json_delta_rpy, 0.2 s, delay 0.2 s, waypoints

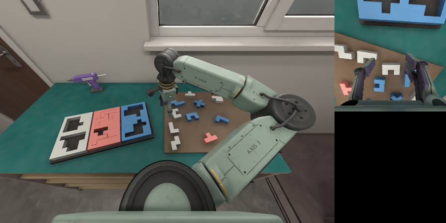R 609 4 89, -1 1 -100, 95 32 0, 75. Base. Head 0 50. Camera 232 0 518, 64 0 -77, 0 -100 0

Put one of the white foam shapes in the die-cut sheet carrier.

{"arm": {"position": {"x": 21.6, "y": -52.8, "z": -15.7}, "rotation": {"roll": -0.5, "pitch": -0.5, "yaw": 0.5}}, "base": {"forward": 0.1, "left": 0.2, "turn_left": 0.0}, "head": {"pan": 0.1, "tilt": -0.1}}
